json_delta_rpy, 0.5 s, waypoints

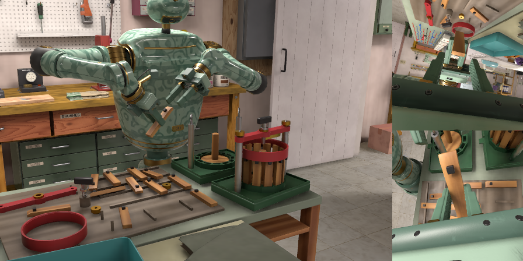R 427 -288 245, -6 67 -74, 100 9 0, 24. L 421 -216 300, 6 -82 -57, 100 8 -1, 45. Base. Camera 1511 -1031 570, -74 62 -26, 64 77 1

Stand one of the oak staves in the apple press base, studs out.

{"right": {"position": {"x": 0.0, "y": 0.0, "z": 0.1}, "grip": 0.01}, "left": {"position": {"x": 1.1, "y": -23.4, "z": -26.0}, "rotation": {"roll": -1.9, "pitch": -0.6, "yaw": 0.7}}, "base": {"forward": 0.0, "left": -0.1, "turn_left": 0.0}}
